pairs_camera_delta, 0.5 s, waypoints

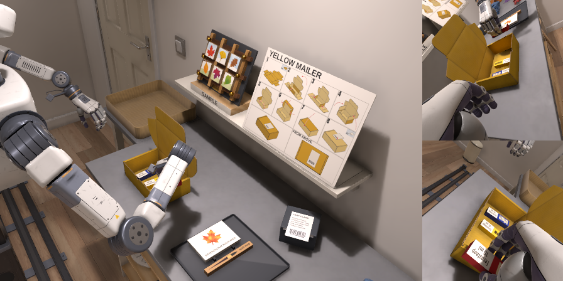R -162 159 1443, 1 82 57, -57 -47 68, 23, tips 15 27 124, 21 66 125, 4 64 125, -12 63 122, -27 61 109. L -498 -60 1661, 9 83 56, -91 -16 39, 50, tips 15 -14 124, 21 -79 126, 4 -79 125, -12 -80 122, -27 -82 109. Base. Camera 1899, -1 -81 -58

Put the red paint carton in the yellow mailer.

R: position x=-33 y=-9 z=+90 rotation rx=+0.3 ry=-1.2 rz=-0.8 grip=-15 thumb thumb_x=-2 thumb_y=+12 thumb_z=-3 index index_x=+0 index_y=-6 index_z=-1 middle middle_x=+0 middle_y=-4 middle_z=-1 ring ring_x=+0 ring_y=-2 ring_z=+0 little little_x=+0 little_y=+1 little_z=+0 | L: position x=+0 y=+0 z=+0 rotation rx=-0.1 ry=+0.0 rz=+0.0 grip=+1 thumb thumb_x=+0 thumb_y=+0 thumb_z=+0 index index_x=+0 index_y=+0 index_z=+0 middle middle_x=+0 middle_y=-1 middle_z=+1 ring ring_x=+0 ring_y=+0 ring_z=+0 little little_x=+0 little_y=+0 little_z=+0 | base forward=+0 left=+0 turn_left=+0.0
